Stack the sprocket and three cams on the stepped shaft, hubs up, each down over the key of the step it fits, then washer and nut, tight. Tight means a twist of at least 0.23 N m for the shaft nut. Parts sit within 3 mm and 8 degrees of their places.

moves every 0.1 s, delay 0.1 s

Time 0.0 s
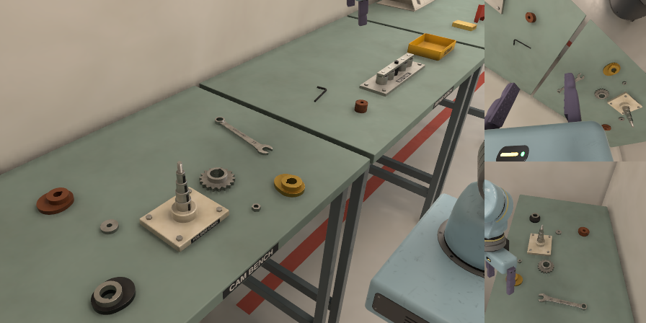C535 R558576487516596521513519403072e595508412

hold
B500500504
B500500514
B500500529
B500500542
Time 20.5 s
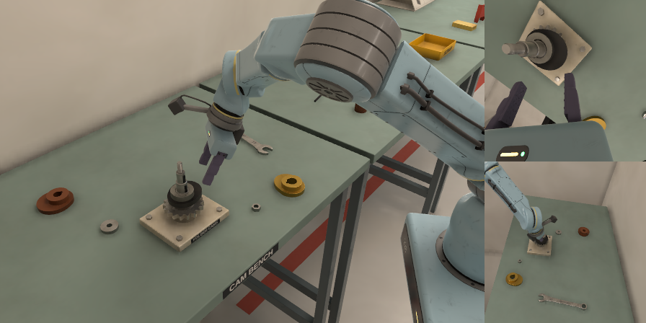C535 R478631437460591491489505599060e525547375

R555507522500530494500e498504491
R556509521501530495500e495509493
R555512520502531496500
R554515519502531497500
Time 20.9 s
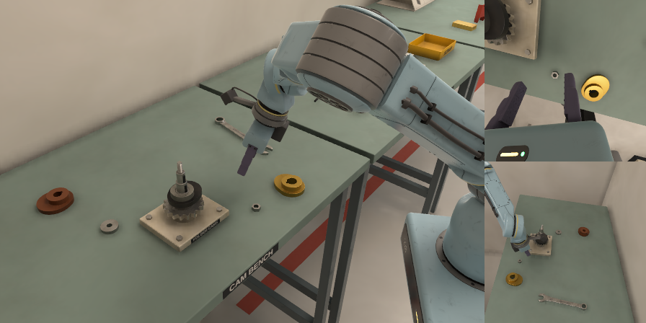C535 R503633447468594507534505594060e525549371

R549521517503530498500
R542525515503528499500
R527524509503520500500
R514521504502512501500
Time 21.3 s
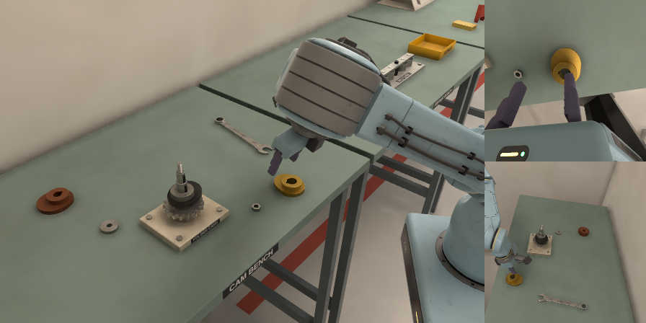C535 R524642454477595522572501570060e519559371

R505512500501506500500
hold
hold
R499507500500499500495
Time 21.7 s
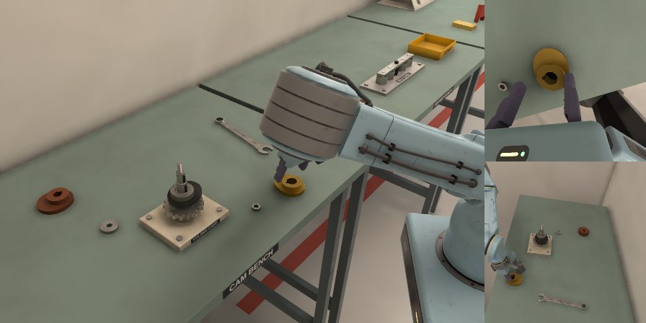C535 R528647455480594527580500561060e515565371

R498514499
R499514499
R499510499
R499507499
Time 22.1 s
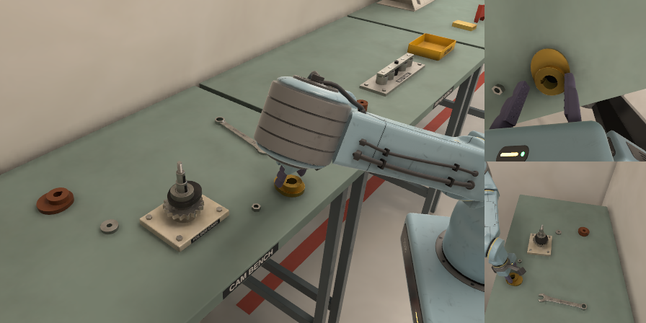C535 R527652455479594527579500561055e513569372

R499505499
hold
R500501500
R500500500500500500460
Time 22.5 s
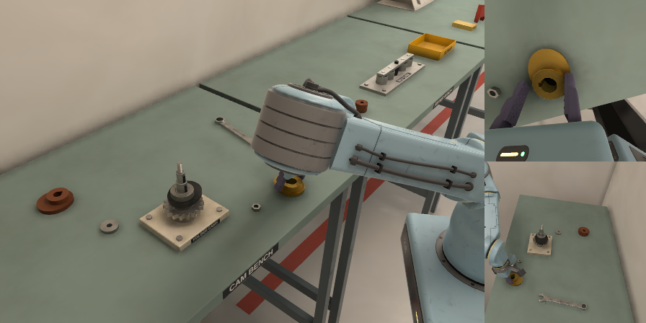C535 R527654455479594527579500561055e512571372

R500500500500500500460
R500500500500500500460
R500500500500500500460
R500500500500500500490
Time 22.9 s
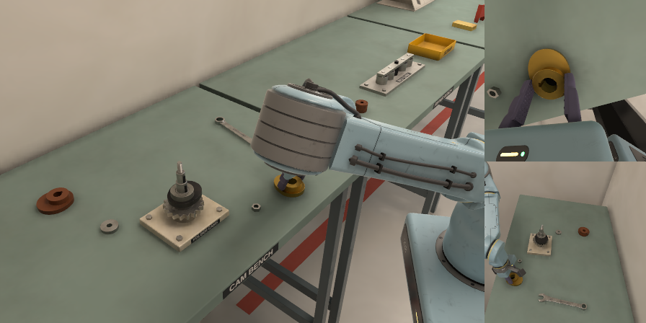C535 R527654455479594527579500561045e512571372

R500500500500500500490
R500500500500500500490
hold
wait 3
R499490501500496500500e503492500
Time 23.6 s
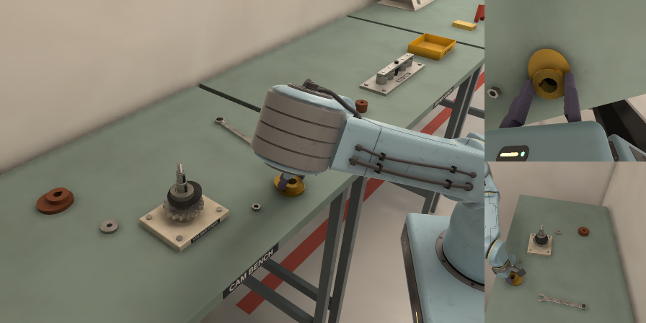C535 R527654455479594527579500561045e512571372

R497478501500490500500
R490464499500480501500
R482455497500471501500
R473453494500466500500
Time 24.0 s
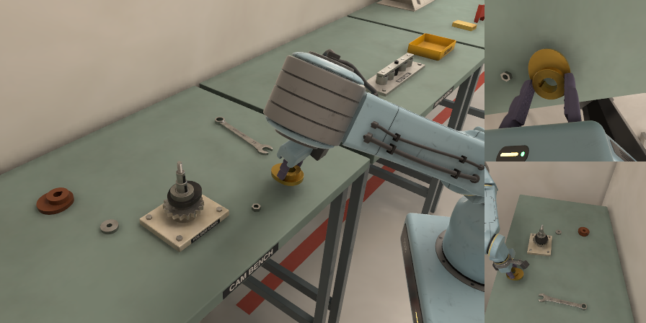C535 R524643454474594521563500577045e517562373

R464456490500464500500
R457460486500463500500
R454465483500464501500
R451470481499464501500
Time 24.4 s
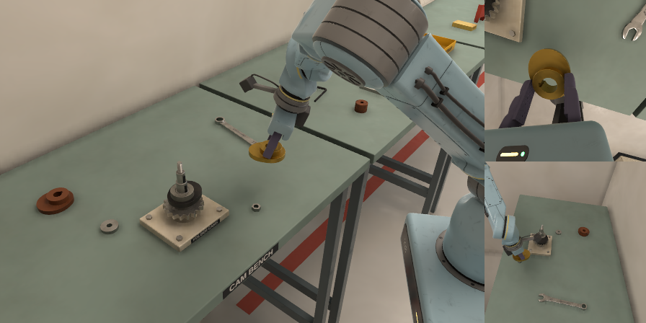C535 R507625449467594505514499599045e530542374

R451475479499465500500e508490510
R450479478500465500500
R449483476500465500500
R449486476499465501500
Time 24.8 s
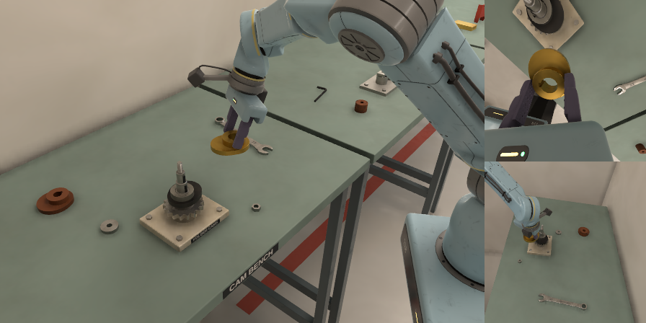C535 R486615440469594487461500592045e535536378

R450491476499466501500
R452496475499467500500
R458502477500471500500
R471509484500478500500
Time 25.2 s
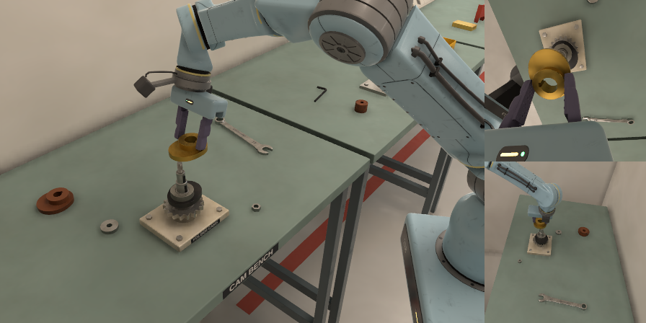C535 R464612429480594473421500561045e530540385

R485512492499487500500
R495508497499494501500
hold
hold
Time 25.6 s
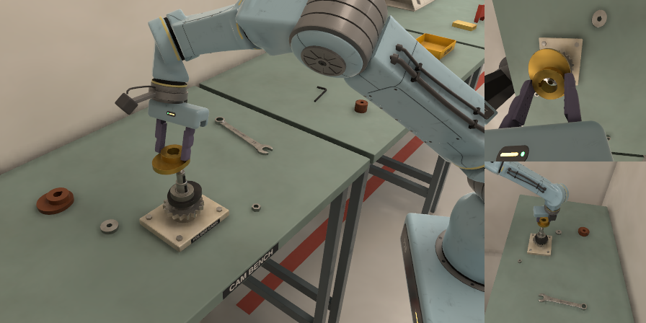C535 R458616425484594470411499546045e525545389

hold
hold
hold
R504502502
R508506503
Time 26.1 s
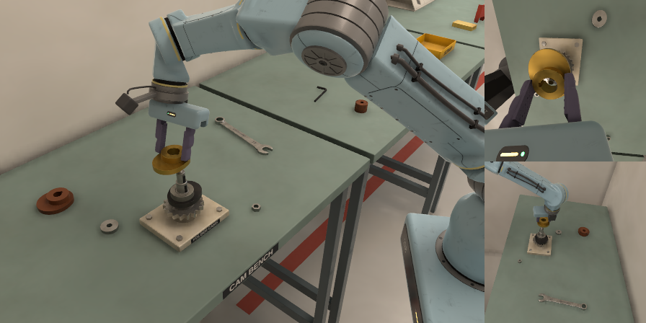C535 R458616425484594470411499546045e525545389

R506513502e496505498
R502520501500499499500
R500522500
R501519500
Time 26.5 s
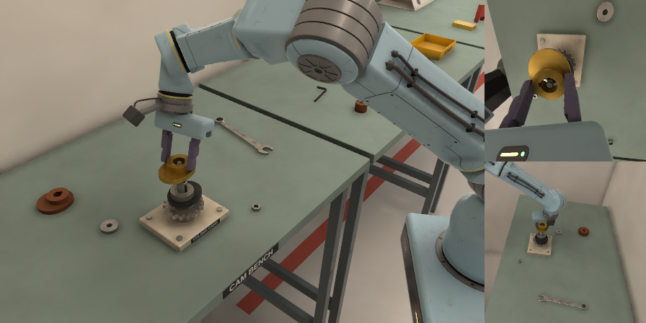C535 R460624426484594470411500546045e524547388

R501513500
R500509500
R500507500
R500507500
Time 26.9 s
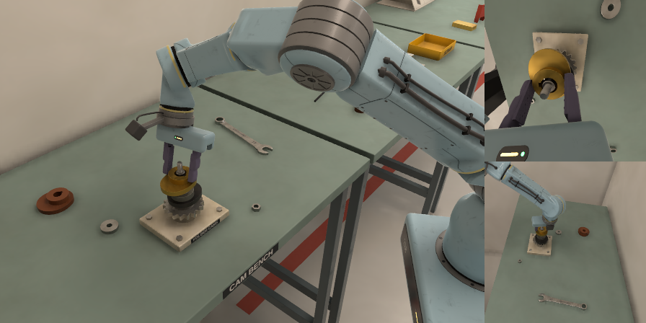C535 R460630426484594470411500546045e521550388

R500509500
R500511500
R500507500
hold
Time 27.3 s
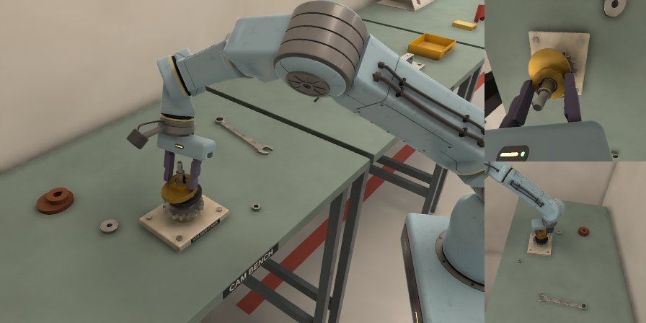C535 R460634426485594470411500546045e520552388

hold
R500501500500500500510
hold
hold
hold
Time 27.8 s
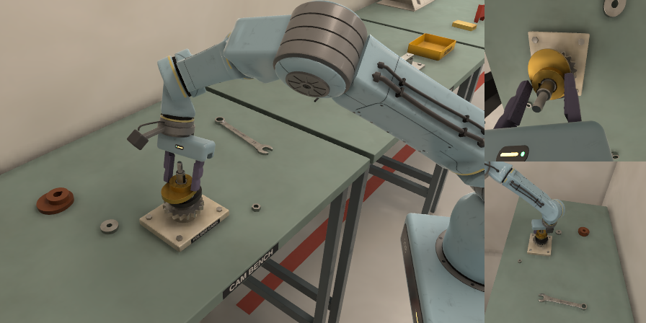C535 R460634426484594470411500546055e520552388

hold
hold
R500488500500500500505
R498475500501498501500
R496469499504488505500
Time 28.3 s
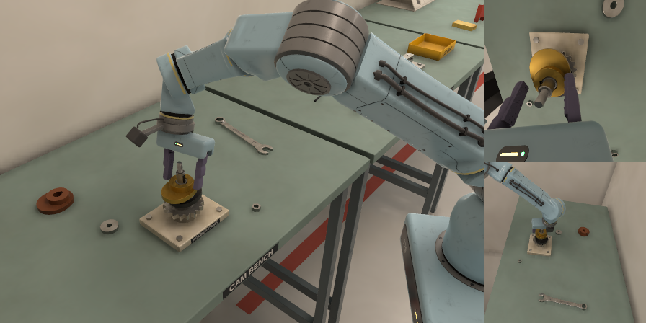C535 R460631426484594470411499546060e520552388

R493471497509475509500
R487472496514464513500
R481473496517458515500e510488498
R475481497518455514500e504495500
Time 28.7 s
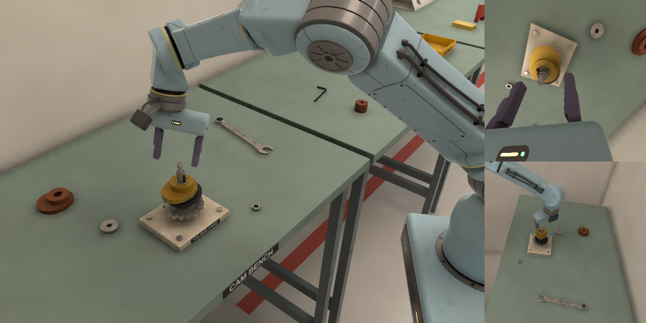C535 R456618425480596478402481504060e526544389

R472488497520454513500e500499502
R472496499520454511500e497503504
R474501500521454509500e495506504
R474506502522455508500
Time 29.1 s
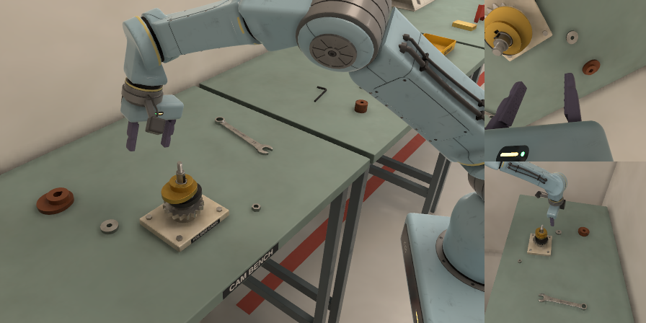C535 R444613424473596490430474434060e526543390

R476509502523455507500
R477512504524455505500
R477514506525455503500
R477517508526455502500
